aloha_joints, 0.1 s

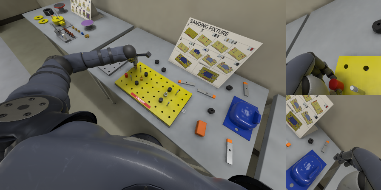R joints 82 111 -58 124 94 -73 21, 361 -469 318, 0 0 -100, 100 -8 0, 96, tips 15 -12 123, 21 106 124, 4 106 125, -13 107 122, -28 104 102. L joints 59 49 -73 101 34 -75 75, 590 263 53, 0 0 -100, -94 -34 0, 7, tips 15 -31 124, 15 -63 125, 6 -45 63, -10 -42 56, -22 -42 51. Torso joints 737. Base. Head 21 61. Camera 111 23 580, 45 17 -88, 36 -93 0
[1.027, 0.861, -1.270, 1.756, 0.592, -1.302, 1.301, 0.08, 0.015, -0.031, 0.124, 0.015, -0.063, 0.125, 0.006, -0.045, 0.063, -0.010, -0.042, 0.056, -0.022, -0.042, 0.051, 1.425, 1.944, -1.015, 2.165, 1.635, -1.275, 0.361, 1.00, 0.015, -0.012, 0.123, 0.021, 0.106, 0.124, 0.004, 0.106, 0.125, -0.013, 0.107, 0.122, -0.028, 0.104, 0.102, 0.737, 0.000, 0.000, 0.000, 0.364, 1.068]

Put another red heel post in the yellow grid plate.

[1.027, 0.861, -1.269, 1.756, 0.592, -1.303, 1.302, 0.00, 0.017, -0.045, 0.120, 0.017, -0.049, 0.121, 0.006, -0.044, 0.064, -0.011, -0.042, 0.057, -0.021, -0.042, 0.050, 1.425, 1.944, -1.016, 2.165, 1.635, -1.274, 0.361, 1.00, 0.015, -0.012, 0.123, 0.021, 0.106, 0.124, 0.004, 0.106, 0.125, -0.013, 0.107, 0.122, -0.028, 0.104, 0.102, 0.737, 0.000, 0.000, 0.000, 0.364, 1.068]
